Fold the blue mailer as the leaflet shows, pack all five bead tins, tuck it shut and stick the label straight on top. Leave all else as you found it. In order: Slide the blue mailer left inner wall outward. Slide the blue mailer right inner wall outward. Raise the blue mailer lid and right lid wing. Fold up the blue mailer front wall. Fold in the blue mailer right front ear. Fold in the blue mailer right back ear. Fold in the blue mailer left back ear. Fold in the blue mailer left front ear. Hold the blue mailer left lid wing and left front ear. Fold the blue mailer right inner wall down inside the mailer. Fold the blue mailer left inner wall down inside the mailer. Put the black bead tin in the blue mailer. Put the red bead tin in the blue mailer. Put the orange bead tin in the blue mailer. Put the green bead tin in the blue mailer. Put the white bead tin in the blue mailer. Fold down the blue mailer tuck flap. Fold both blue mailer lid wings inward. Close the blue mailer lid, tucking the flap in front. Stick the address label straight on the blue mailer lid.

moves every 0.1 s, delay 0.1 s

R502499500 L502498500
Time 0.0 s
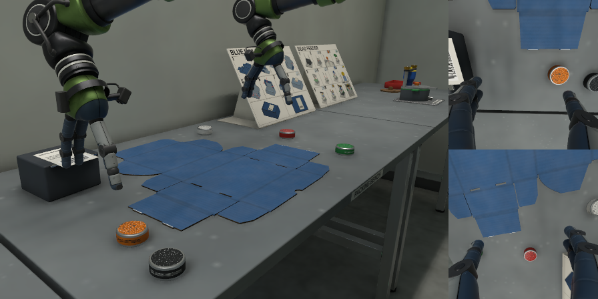C518 R530544509500600500428500569126t500425646i512574647m488574647e588459480 L446556394500600500572500431126t500575645i512426647m488426647e507460385

R499493514503497506500 L505494515504494500500
R498481536508493515500 L510486540511485501500
R498469555512489523500 L515480562517478501500
R499464565514487526500 L519476573521474501500
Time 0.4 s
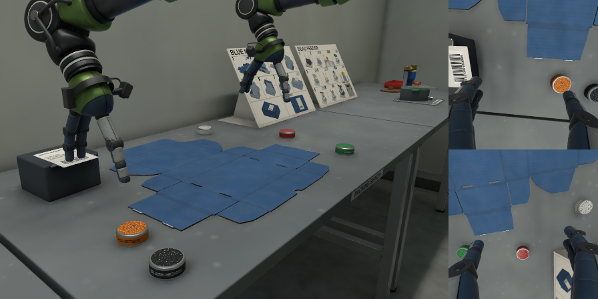C518 R529541515491599505425490565126t500425646i512574647m488574647e591461480 L447554401499600507579505438126t500575645i512426647m488426647e509461386

R499463568515486527500 L520475576522473500500
R497464568515486527500 L520475576522472500500
R496464567515486527500 L518476576522472500500
R495464568515486527500 L519477576523472500500
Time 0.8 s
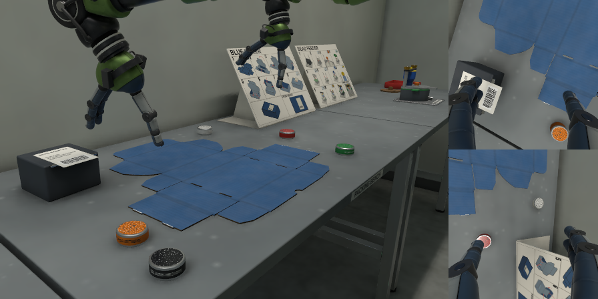C518 R527528539458589516424456548126t500425646i512574647m488574647e602466481 L453546427492595529593517469126t500575645i512426647m488426647e518467387

R496465568515486527500 L519477577523472500500
R496465568515487527500 L519476577523472500500
R496465568515487528500 L520476577523472500500
R495464569515487528500 L520476577523472500500
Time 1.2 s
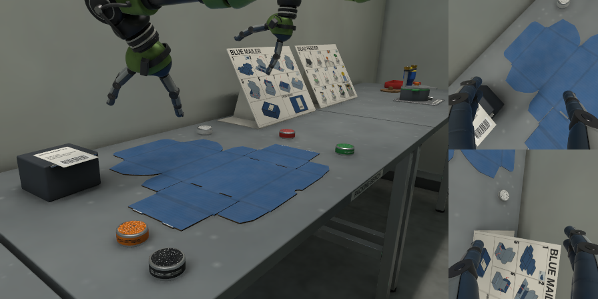C518 R524516562430568520437427527126t500425646i512574647m488574647e607466488 L458538454479586547598521506126t500575645i512426647m488426647e527471387

R497472555512490522500 L520477577523472500500
R499482533508494513500 L519477577523472501500
L519477577523472501500
L519477576523472501500
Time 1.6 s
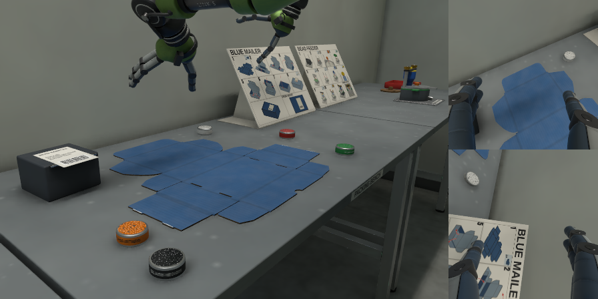C518 R522507579414548518453412510126t500425646i512574647m488574647e609461498 L464531481461572557590516541126t500575645i512426647m488426647e537474389

L519476577523472501500
L519477577522473501500
L516481561518478501500
L510488536
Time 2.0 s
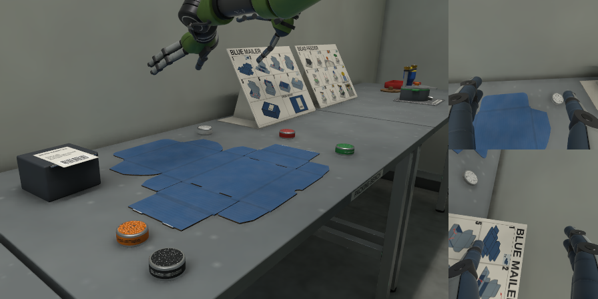C518 R522507579414547518454412509126t500425646i512574647m488574647e609461498 L469523507442557558571502570126t500575645i512426647m488426647e542474395

L505495513
hold
L501499498501500500500
L500499498
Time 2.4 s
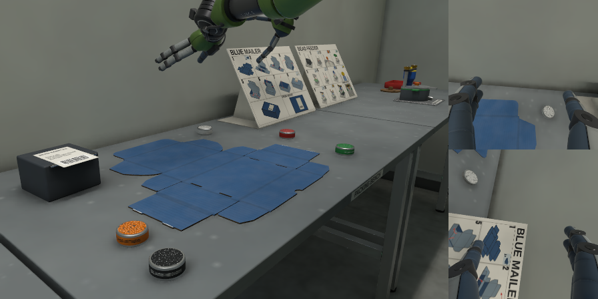C518 R522507580414547518454412510126t500425646i512574647m488574647e609461498 L471521514437553556566498575126t500575645i512426647m488426647e543473399

hold
hold
R500498498
hold
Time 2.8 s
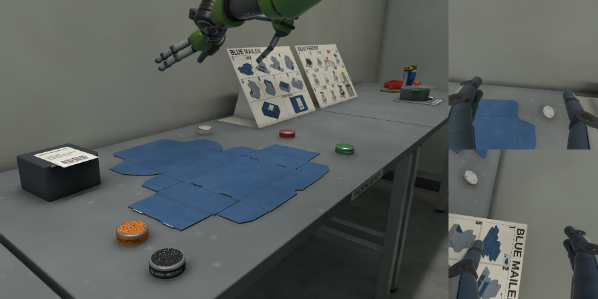C518 R522507579414547518454412510126t500425646i512574647m488574647e609461498 L471521513437553557566497575126t500575645i512426647m488426647e543473399

hold
hold
hold
hold
B499501500
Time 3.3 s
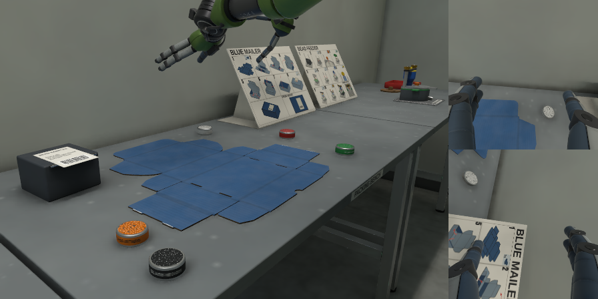C518 R522507579414547518454412510126t500425646i512574647m488574647e609461497 L471521513437553557566497575126t500575645i512426647m488426647e543473399

B494505501
B486512503
B475520505
B466528506
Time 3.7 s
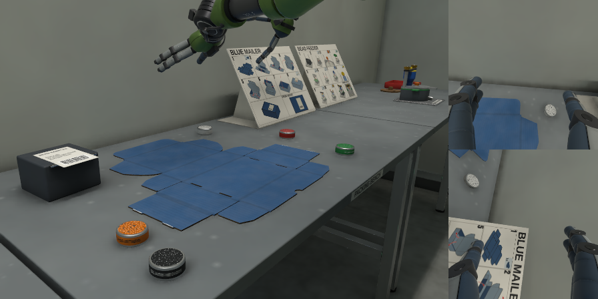C518 R522508575414547518454412510126t500425646i512574647m488574647e609461494 L471522509437554556565498576126t500575645i512426647m488426647e543473395

B458535507
B452540509
B448542510
B447543510
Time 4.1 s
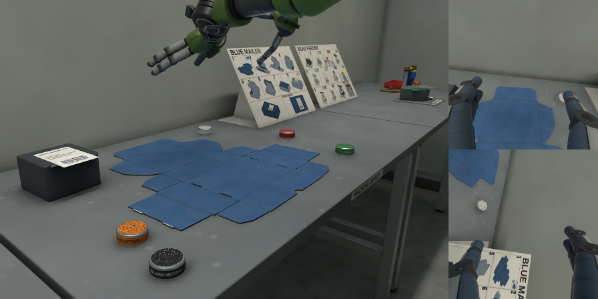C518 R521506549413547516454412508126t500425646i512574647m488574647e610462473 L471521481435553555564497577126t500575645i512426647m488426647e546474372

B449543509
B451541509
B456536508
B462531507
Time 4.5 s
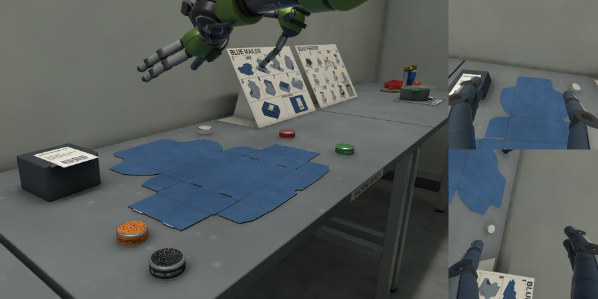C518 R520507520413547514453412507126t500425646i512574647m488574647e611461446 L472521451434553553562497579126t500575645i512426647m488426647e550473344

B471524506
B480517504
B491508502
hold
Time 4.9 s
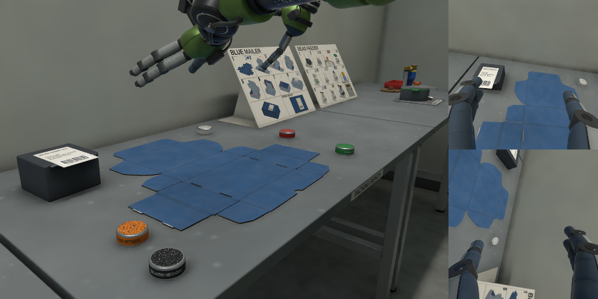C518 R520506503413547513453412506126t500425646i512574647m488574647e612461430 L473520434433553553560497580126t500575645i512426647m488426647e552473327

hold
hold
R502498498500500501500
hold
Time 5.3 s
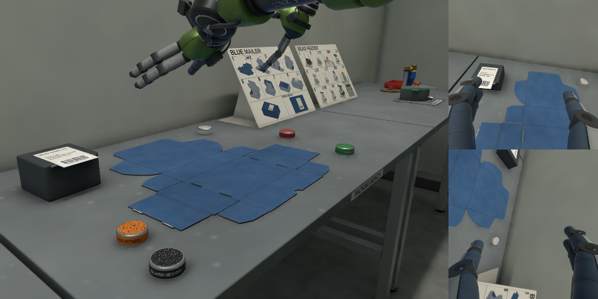C518 R519508505413547512453412507126t500425646i512574647m488574647e611461429 L472521436433553552560498580126t500575645i512426647m488426647e552473326

hold
hold
hold
hold
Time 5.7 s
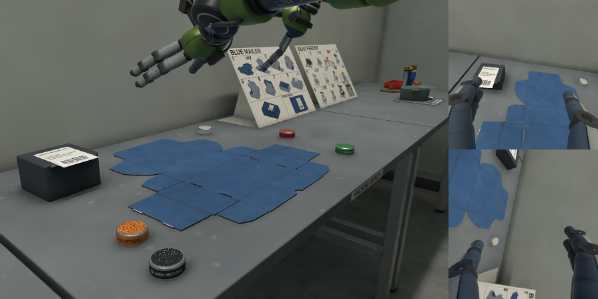C518 R520507504412547512454412507126t500425646i512574647m488574647e612461429 L473521435433553552560497580126t500575645i512426647m488426647e553473326

hold
hold
hold
R501499498 L501499498
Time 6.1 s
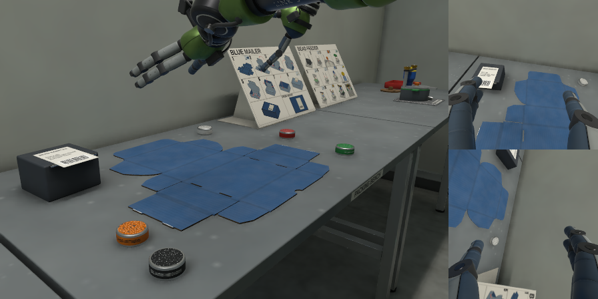C518 R519507504412547512454412507126t500425646i512574647m488574647e612461429 L473521435433553552560498580126t500575645i512426647m488426647e553473326

R500503498e498502502 L500503499e498503502
R500510499e498509502 L500510499e498510502
R500517499e498517502 L500518499e498518502
R500524499e499522502 L500524499e498523502
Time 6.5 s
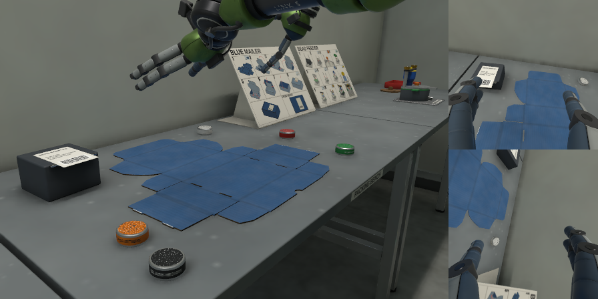C518 R519509504412547512454412507126t500425646i512574647m488574647e612462429 L473523435433553552560497580126t500575645i512426647m488426647e552474326

R501529499e498524502 L500530499e498525503
R501530499e498525502 L501530499e498525503
R501528499e499525502 L501528499e498525502
R500526499e498525502 L501525499e498525502
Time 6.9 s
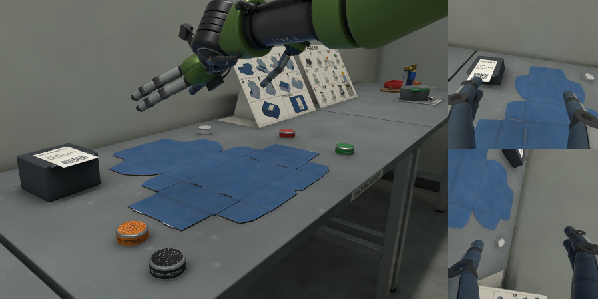C518 R519519504412547512454412507126t500425646i512574647m488574647e612471429 L473533435433553552560498580126t500575645i512426647m488426647e552483326

R500525499e498525502 L501525499e498525502
R500525499e498525502 L500526499e498525502
R501525499e499525501 L500526499e498526502
R501525498e499525501 L500526499e498526502
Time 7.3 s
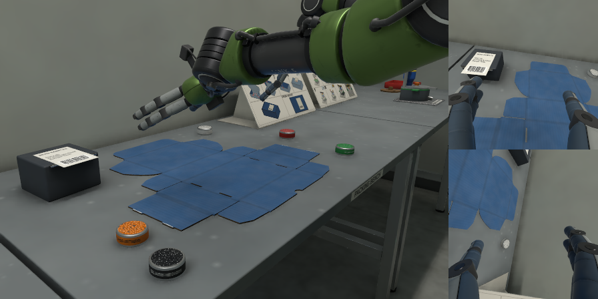C518 R519528504412547512454412507126t500425646i512574647m488574647e612480429 L473542435433553552560497580126t500575645i512426647m488426647e552492326

R501525498e499525501 L501525498e499526501
R500524499e499524501 L501524498e499525501
R500525499e498524502 L501525499e499525502
R500526499e498524502 L500526499e498525502
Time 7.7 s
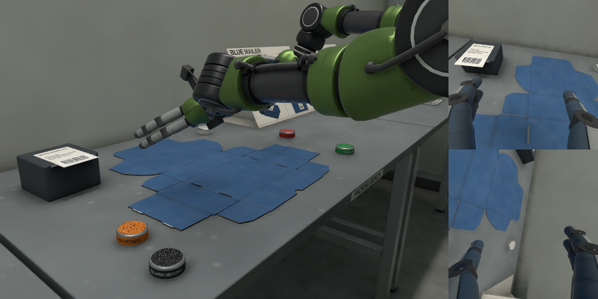C518 R519537504412547512454412507126t500425646i512574647m488574647e612489429 L473551435433553552560497580126t500575645i512426647m488426647e552501326

R501525499e499525501 L500525499e498525502
R501524499e499525501 L500524499e499525501
R501521499e499525501 L500521499e499526501
R501516499e499523501 L501516499e500524500
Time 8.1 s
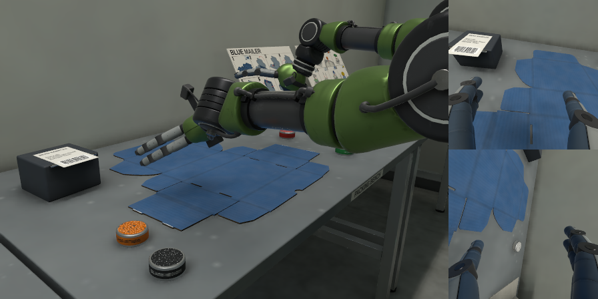C518 R519546504412547512454412507126t500425646i512574647m488574647e612498429 L473560435433553552560497580126t500575645i512426647m488426647e552510326

R500509499 L501509499
hold
hold
hold
